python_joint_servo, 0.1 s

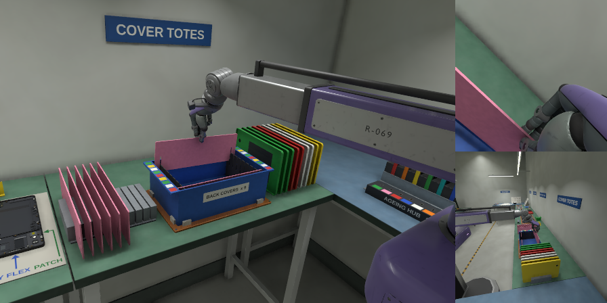R joints -9 89 170 -14 -55 13, 801 92 181, -1 -12 -99, 100 -3 -1, 0, tips 14 41 121, 23 53 121, 6 54 122, -8 28 64, -17 31 57. Torso joints 691. Base. Camera -21 591 539, 74 -55 -38, -57 -82 9
arm.servo_j([-0.159, 1.559, 0.170, -0.247, -0.957, 0.226])
arm.gripper.move(0.000)
arm.move_thumb(0.014, 0.041, 0.121)
arm.move_index(0.023, 0.053, 0.121)
arm.move_middle(0.006, 0.054, 0.122)
arm.move_ring(-0.008, 0.028, 0.064)
arm.move_little(-0.017, 0.031, 0.057)
torso.move(0.691)
base.move(0.000, 0.000, 0.000)

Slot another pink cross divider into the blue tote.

arm.servo_j([-0.161, 1.544, 0.173, -0.251, -0.951, 0.230])
arm.move_thumb(0.016, 0.055, 0.115)
arm.move_index(0.022, 0.047, 0.118)
arm.move_middle(0.005, 0.047, 0.118)
arm.move_ring(-0.008, 0.028, 0.063)
